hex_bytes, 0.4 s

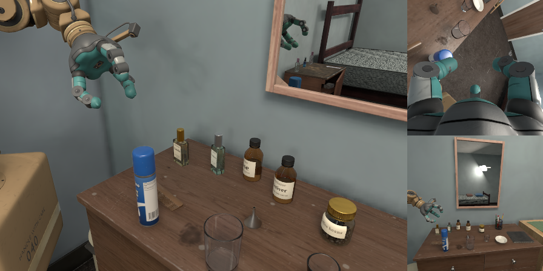R -171 170 566, 57 62 -54, -38 -38 -84, 68, tips 0 -45 119, 38 22 119, -39 23 119. Camera 501, 0 43 90, 100 -1 0

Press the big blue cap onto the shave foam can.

7918DE6768008008007C0800800800800800800800800800
